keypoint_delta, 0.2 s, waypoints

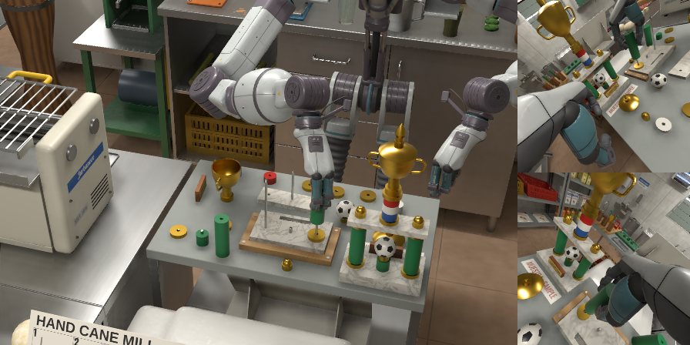R 146 1118 1451, -1 100 0, 9 0 -100, 25, tips 21 33 153, 34 80 154, 9 77 154. L 463 1139 1512, 0 100 1, 58 -1 81, 28, tips 24 -24 133, 25 -92 135, 9 -54 92. Base. Camera 1273, 0 58 81, 100 0 0

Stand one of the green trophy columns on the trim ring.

R499540500502500484499500514t502512498i498495499m500494498 L500499500498501496503501503t500500500i500500500m500500500 B500500500
